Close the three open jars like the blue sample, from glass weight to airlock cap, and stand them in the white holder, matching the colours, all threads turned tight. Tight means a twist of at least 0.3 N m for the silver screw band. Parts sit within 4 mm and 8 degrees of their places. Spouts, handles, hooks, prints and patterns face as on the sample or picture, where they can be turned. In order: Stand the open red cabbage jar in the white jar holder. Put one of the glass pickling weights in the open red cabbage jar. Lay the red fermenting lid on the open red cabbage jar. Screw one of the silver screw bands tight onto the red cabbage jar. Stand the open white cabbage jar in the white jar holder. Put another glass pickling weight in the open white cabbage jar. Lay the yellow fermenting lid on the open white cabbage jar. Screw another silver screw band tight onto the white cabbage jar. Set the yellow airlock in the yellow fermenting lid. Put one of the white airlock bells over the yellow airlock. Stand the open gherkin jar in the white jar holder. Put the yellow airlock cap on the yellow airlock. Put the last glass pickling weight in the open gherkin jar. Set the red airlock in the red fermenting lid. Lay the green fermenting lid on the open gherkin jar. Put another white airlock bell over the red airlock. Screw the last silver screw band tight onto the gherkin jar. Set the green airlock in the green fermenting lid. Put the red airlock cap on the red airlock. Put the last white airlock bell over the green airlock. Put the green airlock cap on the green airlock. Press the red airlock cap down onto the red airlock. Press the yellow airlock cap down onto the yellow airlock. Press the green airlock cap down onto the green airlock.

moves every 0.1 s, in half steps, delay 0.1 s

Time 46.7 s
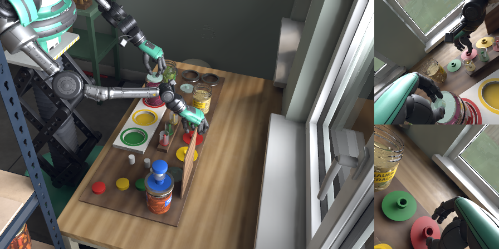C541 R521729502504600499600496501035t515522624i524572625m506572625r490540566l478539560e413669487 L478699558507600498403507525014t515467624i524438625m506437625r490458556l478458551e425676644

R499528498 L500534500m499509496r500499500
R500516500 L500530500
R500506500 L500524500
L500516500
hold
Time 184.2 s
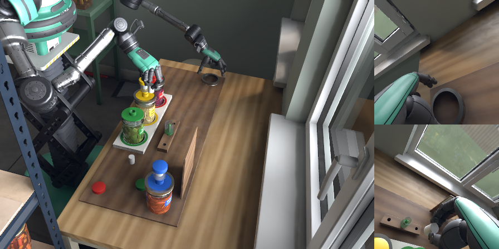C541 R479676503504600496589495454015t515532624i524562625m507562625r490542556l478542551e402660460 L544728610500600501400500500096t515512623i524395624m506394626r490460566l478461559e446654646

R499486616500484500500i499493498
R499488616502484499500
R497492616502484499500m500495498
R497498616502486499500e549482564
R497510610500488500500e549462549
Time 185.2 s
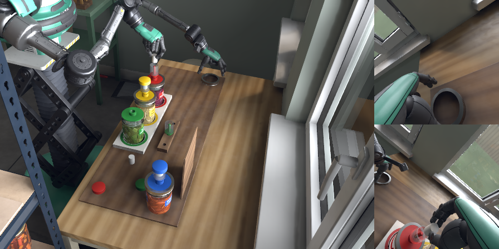C541 R478678556504600496596495474014t515533624i524562625m506562625r490543556l478542551e425653487 L544728610500600500400500500096t515512623i524395624m506394626r490460566l478461559e446653646

hold
hold
hold
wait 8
R500500500 L500500500
R500506500 L500506500
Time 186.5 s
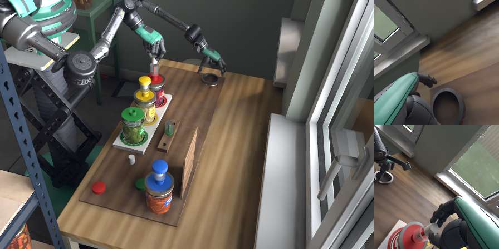C541 R478679557504600497597496475014t515533624i524562625m506562625r490543556l478542551e425653486 L544728610500600500400500500096t515512623i524395624m506394626r490460566l478461559e446653646

R499514498 L502514499
R499522498 L502526499
R499524498 L502534499
R500522500 L500532500
R500518500 L500522500
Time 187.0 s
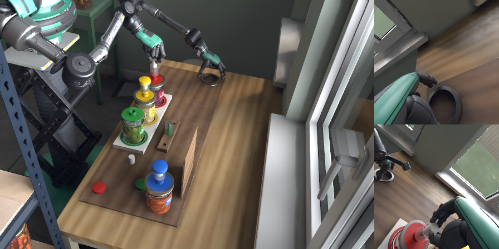C541 R478684556504600497597496475014t515533624i524562625m506562625r490543556l478542551e424655486 L544734610500600500400500500096t515512623i524395624m506394626r490460566l478461559e447655643

R500510500 L498510501
hold
hold
Ri498493498
hold
hold
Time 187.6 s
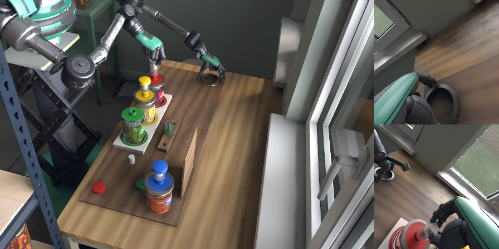C541 R478686557504600497597496475014t515533624i524562625m506562625r490543556l478542551e423656486 L544736610500600500400500500096t515512623i524395624m506394626r490460566l478461559e447656642

hold
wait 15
Rt501506499i499496499m500497499 Lt500490501i500509501m500505499
R500498500t500501500i500499500m500499500 Li500514501m500510499
Rt500499500i500501500m500501500 Lt500492501i500507501m500512500
R500496500t500499500i500502500m500502500 Lt500499500i500499500m500506500
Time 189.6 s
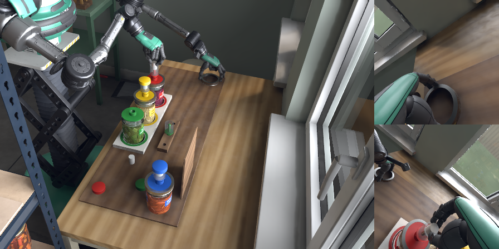C541 R478686557504600497597496475016t515531624i523562625m506562625r490543556l478542551e423656486 L544736610500600500400500500089t515505624i524403625m506399625r490460566l478461559e447656642

R500492500t500499500i500502500m500503500 Lt500497500i500501500m500501500
R498488501t500498500i500503500m500503500 L500498500t500484502i499508501m500505501r500500499l500500499
R498484501t500497500i500503500m500503500 L500490500t501471501i499514501m500512500r500500497l500500497
R500484500t500497500i500503500r500499504l500499503 L500480500t502463499i499519501m500518499l501500497e503488512
R500488500t500497500m500502500 L500474500r500500497
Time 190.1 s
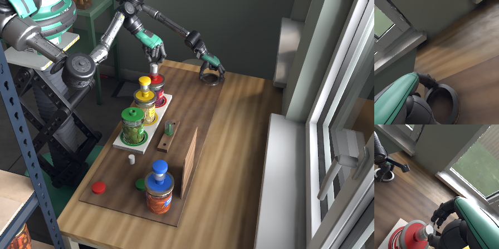C541 R478684557504600497597496475022t515529624i524566625m506566625r490543556l478542551e423655486 L544735610500600500400500500084t515502624i524404625m506403625r490460565l478461558e447656642

Rr500498507l501498506 L500476500r500500497l501499498
Rr500499504l501499504 L500484500r500500497l500499498
Rr500500504l500500503 Lr500500497l500500498
Rr500500502l500500502 Lr500500497l500500498
Rr500500502
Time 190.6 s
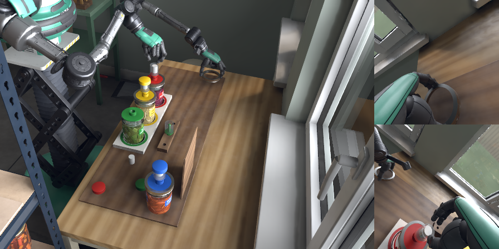C541 R478682557504600497597496475027t514526624i524568625m506568625r490541563l478540557e424655486 L544731610500600501400500500083t515502624i524404625m506404625r490460560l479460554e447654644

Rr500500502 Lr500499498l500499498
Rr500500502l501500501e488528512
R500498500499500498500e471558530
R499500498e460572543 Lr499499499l500499499
R501498497l500500501e456570549
R501500497e454564554
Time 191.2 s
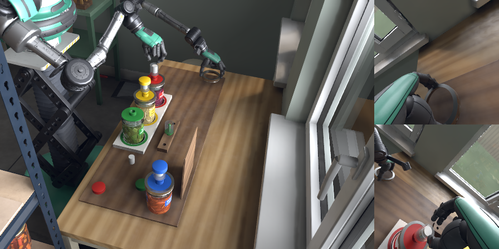C541 R478682557504600497597495475027t514526624i524568625m506568625r490541566l479540559e419664491 L544731610500600500400500500083t515502624i524404625m506404625r490459557l478459552e447654644

Re452558560 Lr500498499
R501500497499502498500e449550565
Re447544570
R499500498e447538575
R499500498e459526561
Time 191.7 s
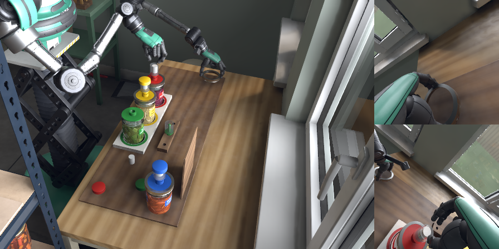C541 R479682557504600497597495475027t514526624i524568625m506568625r490541566l479539560e407678507 L544731610500600500400500500083t515502624i524404625m506404625r490457556l478458551e447654644

Re478512531
hold
L500498500
hold
Rt501498500i500502500m500502500
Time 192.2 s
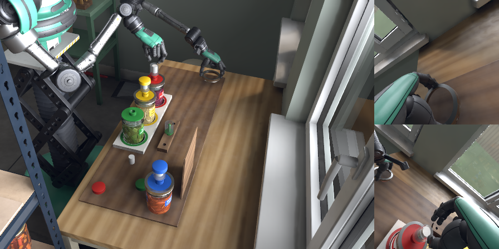C541 R479682556504600497597495475027t514526624i524568625m506568625r490541566l479539560e401681515 L544731610500600500400500500083t515502624i524404625m506404625r490457556l478458551e447654645

R496492495t501492500i500508500m500507500 L497490499
R495482487503500501500t500487500i500513500m500513500e508496483 L496476495
R488476462510502498500t500484500i500516500m500516500e509498449 L487454479
R477478431518504497500t500482500i500517500m500517500e493506416 L474436459
R469488407527504493500t500482500i500517500m500517500e466514390 L457428440500498500500
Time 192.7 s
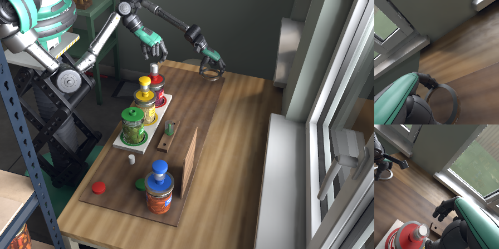C541 R478680555504600498597495475047t515516624i524578626m506578625r490541566l479539560e402681510 L543728609500600500400500500083t515502624i524404625m506404625r490457556l478458551e446653647

R465496397534504492500t500482499i500515500m500517500e443514376 L447428427500496500500
R463504398537506491500t500486499i500513499m500515500e419516387 L441436418500496500500
R465508402537506491500m500509500e394518415 L440440415500496500500
R467512403537506491500i500503499 L437446414499496503500
R467512401537506489500t500499500 L436448412499496503500t501466499i498520501
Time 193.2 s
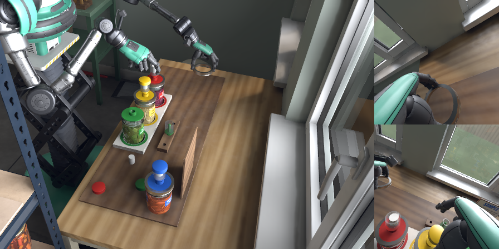C541 R469679530513595527595496469096t515489623i524604625m506606626r490541566l479539560e386685483 L530710591501600500400501497083t515502624i524404625m506404625r490457556l478458551e445650651

R467518401537506489500 L436452410501496502500
R467520403537506489500 L437452409500496500500e521502463
R467524403537508489500 L437452409500496500500
R468530405536508487500 L438452411500496500500
R469540407537508484500 L436454412501496502500
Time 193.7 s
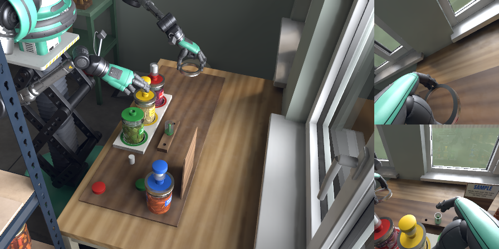C541 R462682510522582553593498464096t515488623i524605624m506606626r490541566l479539560e353685475 L516698571501600500400501493083t515502624i524404625m506404625r490457556l478458551e449651643

R471548410537508484500e417484524 L436452412501496502500
R472558419537508484500e438492533 L436452410501496502500
R477570430535508485500e460498539 L436454410500496500500
R481586445535508485500e480508545 L436458410500496500500
R485596461535508485500 L436460410500496500500
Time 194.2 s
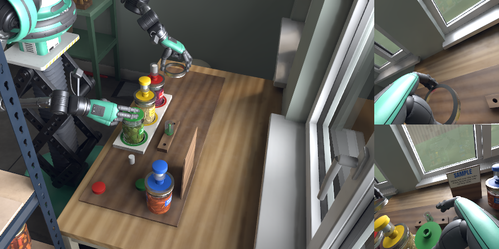C541 R455695487537554576590499457096t515488623i524605624m506606626r490541566l479539560e334682481 L498685546501600500401501489083t515502624i524405625m506404625r490457556l478458551e455652626

R493596483529506487500 L436468410501496502500e508492407
R504582505519506490500 L435470408499496503500e506480406
R518562532510502493500 L431478405498496501500e507462408
R529542553 L431484405500496500500e505446409
R533526562502500499500e518510516 L432500407500496500500e498442409
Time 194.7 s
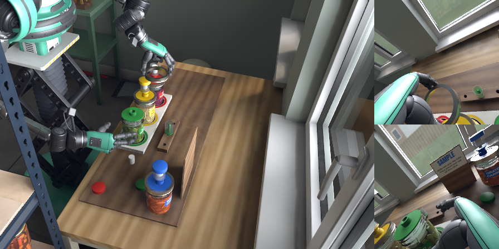C541 R455715484545532583588500452096t515488623i524605624m506606626r490541566l479539560e338687493 L481677522500600500401500485083t515502624i524405625m506404625r490457556l478458551e457647602

R530518555e509504501 L435516408e490444411
R524514542e507502495 L441544418498496501500e480472422
R517510530 L452568433
R510506518 L468586455500498500500
R504502509 L481590476
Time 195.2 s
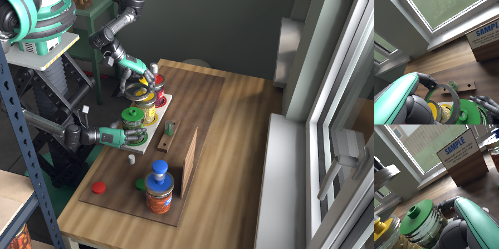C541 R461720496545531584588500452096t515488623i524605624m506606626r490541566l479539560e341688494 L466684501501600500402501482083t515502624i524405625m506404625r490457556l478458551e453639581

L492574491
L497550499
L500526500
hold
hold
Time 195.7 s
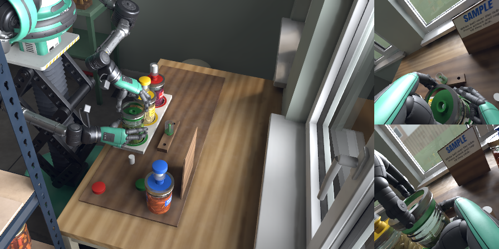C541 R462721498545531584588500452096t515488623i524605624m506606626r490541566l479539560e341688495 L463700498501600500402501482083t515502624i524405625m506404625r490457556l478458551e448646578

hold
R502500499t500502501i500498501m500498500
Rt500507501i500493501m500493500
R502498499t500511501i500488501m500488500
Rt500512501i500488500m500488500
Rt500505500i500494500m500495500
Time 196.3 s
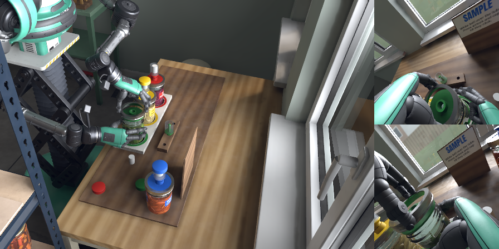C541 R462721497545531584588500452088t515495624i524597626m506599625r490541566l479539560e341688495 L463700497501600500402501482083t515502624i524405625m506404625r490457556l478458551e448646578

R500500500t500509501m500497500r500500499l500500499
Rt501522500i499491501m500492499r500500497l500500497
Rt501535498i499484501m500485499
Rt501534497i499482501m500485499r500500497l501501497
Rt502535496i499480500m500483498r500500497l501501498
R501500497m500482498l501501498
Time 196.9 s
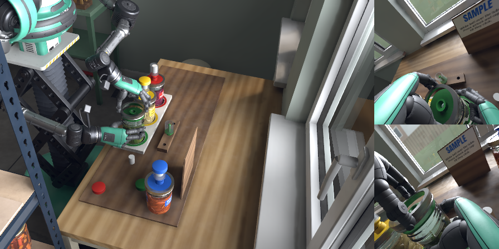C541 R462721497545531584588500452074t515504625i524593626m506592625r490541563l478540557e342688495 L463700497501600500402501482083t515502624i524405625m506404625r490457556l478458551e448646578

R502500495r500500497l500500498
Rl500500498
Rr500501497l500500498
hold
Rr500501498l500501498
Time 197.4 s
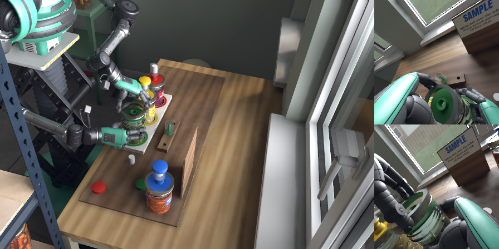C541 R463721497545531584588500452073t515503625i524592626m506592626r490541558l479541553e342688494 L463700498501600500402501482083t515502624i524405625m506404625r490457556l478458551e448646578

L500500500
Rr499501498 L502506499
L506514498
L504520498
L502518499
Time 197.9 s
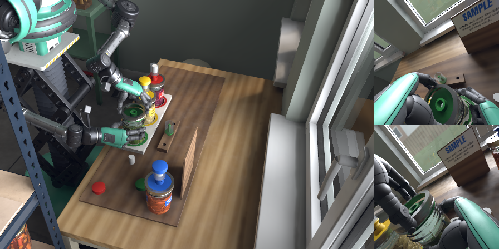C541 R463721496545531583588500452073t515503625i524592626m506592626r490542556l478542551e342688494 L464702497501600500402501482083t515502624i524405625m506404625r490457556l478458551e448646578

L498512501
hold
hold
hold
L500506500500520500500
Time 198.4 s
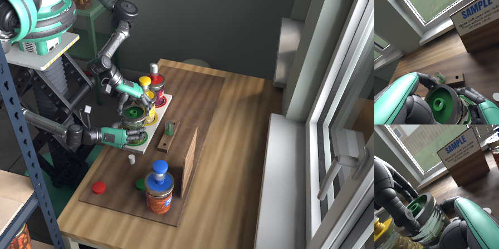C541 R463721497545531583588500452073t515504625i524592626m506592626r490542556l478542551e342688494 L464704497501600500402501482083t514502624i524405625m506404625r490457556l478458551e448647578

L498506501500544500500
L501502502500570500500e531500563
L501502502500590500500
L502502504500606500500
L500504504500616500500e538474588
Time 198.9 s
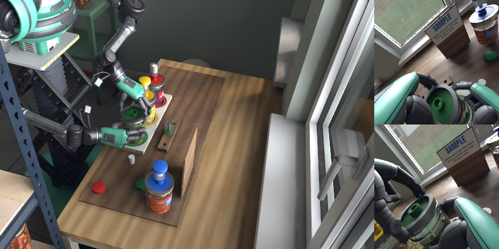C541 R463721497545531583588500452073t516504625i524592626m506592626r490542556l478542551e342688494 L463704497500600500406500534083t515503624i524405626m506405625r490457556l478458551e453647588

L500504504500618500500
L500504504500614500500
L500504504500602500500e517466534
L502504504500590500500
L504504505501582502500
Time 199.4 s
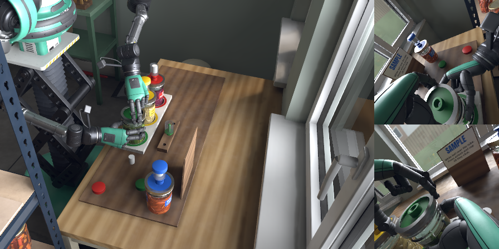C541 R462721497545531583588500452073t516503625i524592626m506592626r490542556l478542551e342688494 L463705498501600501473499596083t515502624i524405625m506405625r490457556l478458551e460640604

L504504505501580502500
L504504505501580502500
L503504503500580500500
L503504503500586500500
L503504503500590500500t499466499i499521501
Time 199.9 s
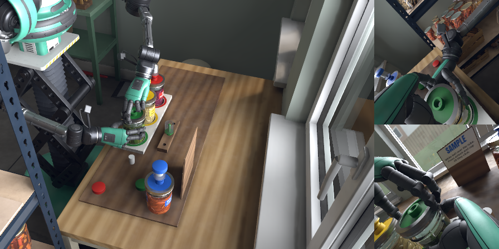C541 R463721497546531583588500452073t516503625i524592626m506592626r490542556l478542551e342689494 L464705498501600500541499591083t516502625i524404625m506404625r490457556l478458551e459641600

L502504504501580502500e474498420
L502502504501562502500
L503502503502536499500
hold
hold
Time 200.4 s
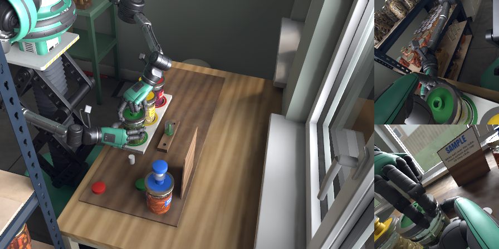C541 R463721497545531583588500452073t516503625i524592626m506592626r490542556l478542551e342688495 L464705498500600500581500559083t514502624i524404625m506404625r490457556l478458551e454641584

L503500503t500473500i498517501m501514499
Lt500490501i499506501m500505500
Lt500501500i500499500m500499500
L503502503t500501500
Lt500502500i500499500m500499500
L503502501500498500500t500502500i500499500m500499500
L501500502500480500500t500505500i500498501m500496501r500500501l500500501
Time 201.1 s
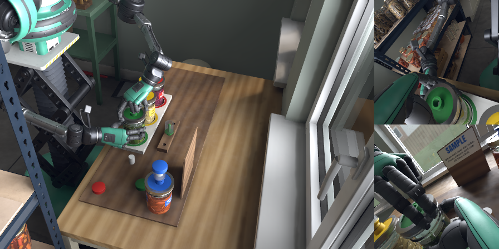C541 R463721497545531583588500452073t516503625i524592626m506592626r490542556l478542551e342688494 L464705498501600500582499558088t514504624i524401625m506401625r490457556l478458551e453641584

L501498502500456500500t501506499i500494499m500493500r500503503l501502503e523498553
L501498502500430500500r500502506l500501503
L500498500500414500500m500498500r500501504l500502505
L500498500500410500500i499498499r500500503l500501503e526470567
L498498501498416501500t500501500r500500502
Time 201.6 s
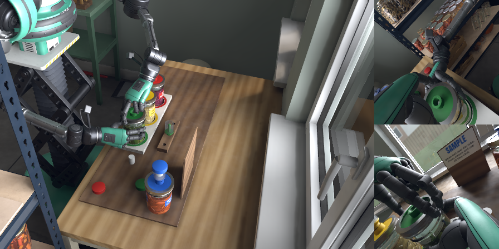C541 R463721497545531584588500452073t516504625i524592626m506592626r490542556l478542551e342688494 L464705498501600501549499587096t515510623i525396625m506394625r490459561l478460555e458641597

L498498501498420501500i499497499r500500502l501500502e511480537
L496498502500418500500r500500502e498520527
L496500500500416500500i499496499r500500502e486558517
L499500498500410500500i500499500r500500502l500500502e476576504
L501498497500398500500
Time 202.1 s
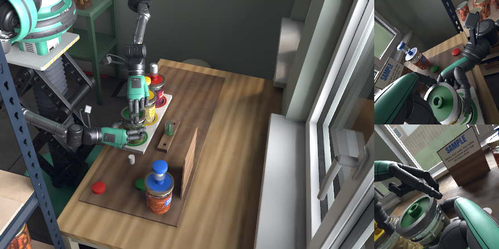C541 R463721497545531584588500452073t516503625i524592626m506592626r490542556l478542551e342689494 L463705499500600501480499598096t515511623i523394624m506395625r490459564l479460558e460641606

L501498497499386498500
L498500496499380498500
L497500497499382498500e461530412
L497500497502390499500e461512408
L499498498502404499500
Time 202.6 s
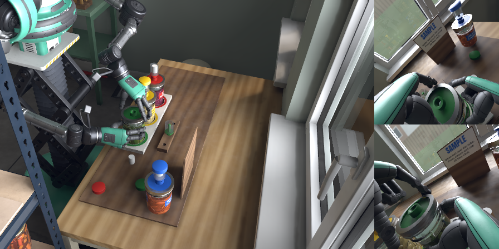C541 R463721497545531584588500452073t516503625i524592626m506592626r490542556l478542551e342689494 L463705498500600499408500540096t515511623i523396625m506395625r490459566l478461560e452653594

L497500499503424501500e468494429
L496500502503446501500e482482447
L498500501502472499500
L498500501502490499500
hold
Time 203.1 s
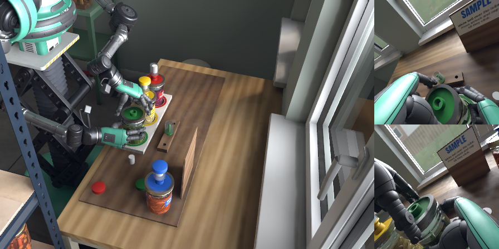C541 R463721497545531584588500452073t516503625i524592626m506592626r490542556l478542551e342688494 L463704497501600499401501483096t515511623i523396625m506395625r490459566l479461560e446652579

hold
L501500497t500497501i500504501m500503500
L500500496t500491501i500509501m500509500
Lt500489501i500510500m500512500
Lt500494501i501498499m500499500
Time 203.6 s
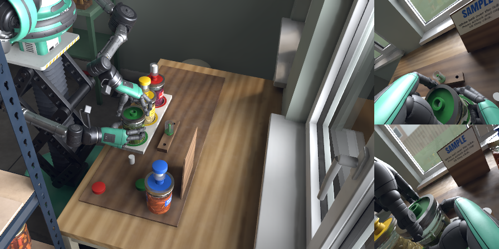C541 R463721497545531584588500452073t516503625i524592626m506592626r490542556l478542551e342688494 L464704497501600500402501481093t515508624i523402627m506398625r490459566l479461560e446652578

Lt501490502i500501500m500501500r500500499l500500499
Lt501477503i499507502m500508500r500500497l501500497
Lt501468502i499513503m500514500
L503500501500504500500t501470501r500500497l501500497
L503500501500522500500t501469499i499516502m500515499r500500497l500500498
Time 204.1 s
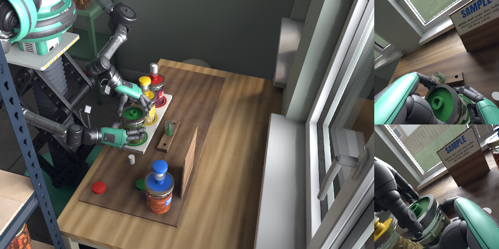C541 R463721497545531583588500452073t516504625i524592626m506592626r490542556l478542551e342688494 L463704497501600500402501482084t515501626i524401627m506402626r490459563l479461557e445652578

L503502501500544500500l500500498
L501502502500568500500r500500497l500500498e538488558
L501500502500590500500l500499498
L501502502500606500500i499514502m501514500r500499497l500499498
L501502502500616500500e539470588
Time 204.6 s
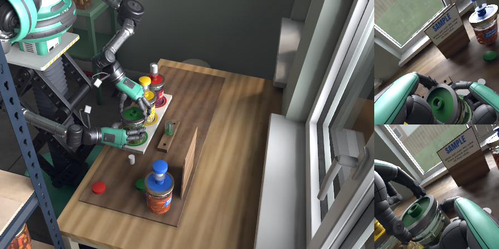C541 R463721496546531583588500452073t516504625i524592626m506592626r490542556l478542551e342689494 L463705497501600500406501534084t515501625i523403627m505403625r490459559l479460554e452650589

L500502504500620500500l500499498
L500502504501618502500r499499498e528456555
L501502502501606502500e521452530
L501502502500590500500
L501500502500582500500
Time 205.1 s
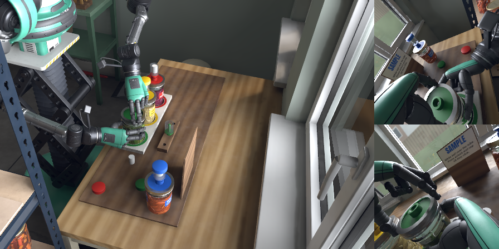C541 R463721497546531583588500452073t516504625i524592626m506592626r490542556l478542551e342689494 L463705498501600501475499597084t515500625i524402626m506402626r490458556l478459551e460640604

L503500501501580502500
L503502501501582502500
L503502501501584502500
L501502502500588500500
L501500502500588500500t498470499m501516499r500499500
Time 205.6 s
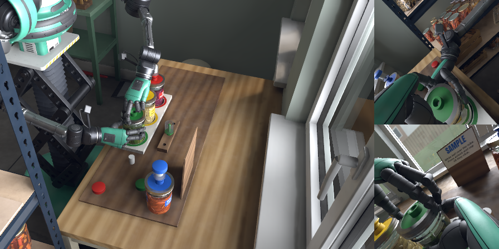C541 R463721497546531583588500452073t516504625i524592626m506592626r490542556l478542551e342689494 L464706498501600500544499590084t516500625i524402626m506402626r490458556l478459551e459642600

L500500500500576500500e477490421
L500500500502558499500
L500500500502532499500
hold
hold
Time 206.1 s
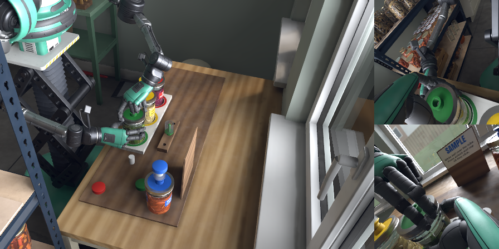C541 R463721497546531583588500452073t516503625i524592626m506592626r490542556l478542551e342688494 L464706498500600500582500557083t514500625i524402626m506402625r490457556l478459551e453641584

Lt501471500m501515500
L500498500t501486501i499507501m500507500
Lt500501500i500499500m500501500
Lm500499500
L500500500t500501500i500499500m500499500
Lt500501500i500499500m500498500
L500500500500496500500t500502500i500499499m500497500
L500500500500478500500t501506499i500497499m500495500r500501504l500501503
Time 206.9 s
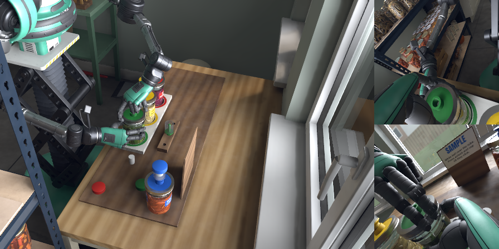C541 R463721497545531583588500452073t516504625i524592626m506592626r490542556l478542551e342688494 L464706498500600500582500558089t514503625i524399626m506400625r490457556l478459551e453641583

L501500502500456500500t501506499i500495498
L501500502499430498500t501505499i500493498m501498500r500503504l501503504e530494576
L501500502499414498500r500501505l501501504
L501498502500412500500t501502499r500501505l501501504
L498498501498416501500i500498500r500500504l500499503
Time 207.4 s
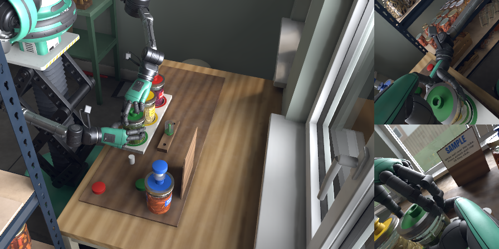C541 R463721497545531583588500452073t516503625i524592626m506592626r490542556l478542551e342688494 L464706498501600501542499591096t515510624i524395624m506395625r490460563l479461557e458640597

L496498500498420501500t500501500i500501500l500500502e510482535
L496500500498420501500r500500501e503504523
L497500499499418503500r500500501
L500500500500414500500
L499498498500402500500
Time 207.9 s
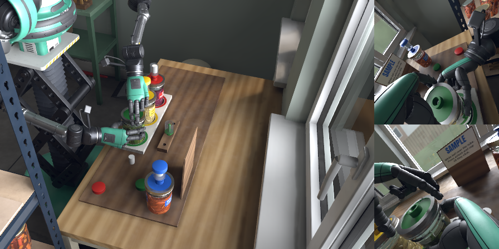C541 R463721497545531584588500452073t516504625i524592626m506592626r490542556l478542551e342689494 L463706498500600501480499598096t515511623i524396624m507395625r490460566l478461559e461638605

L498498496499388498500
L500498496499380498500e472536429
L498498496499380498500
L499500498502390499500
L497500499502402499500e456520417
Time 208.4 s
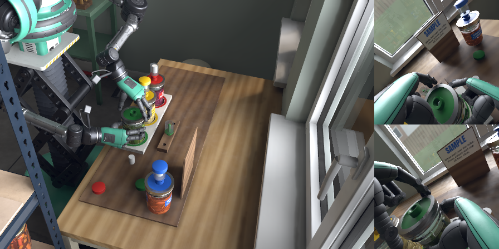C541 R463721497545531584588500452073t516503625i524592626m506592626r490542556l478542551e342689494 L463705497500600499405501532096t515511623i524396624m507395625r490460566l478461559e455646593

L498500501502422499500
L498500501502444499500
L501500502503470501500
L500500500
hold
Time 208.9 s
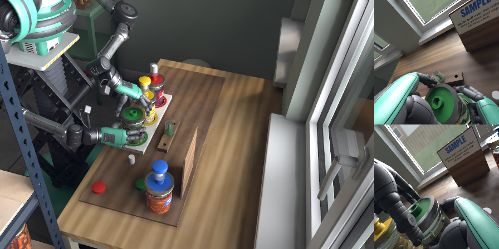C541 R463721497545531584588500452073t516504625i524592626m506592626r490542556l478542551e342689494 L463705497501600500402501482096t515511623i524396624m507395625r490460566l478461559e447650578

hold
L500500500500500500500t500493501i500507501m500503500
L501500497t500488501i500508501m500509500
Lt500493501i500507501m500512500
L499500498i500501500m500510500
Lt501489502i500506501m500502500r500500499l501500499
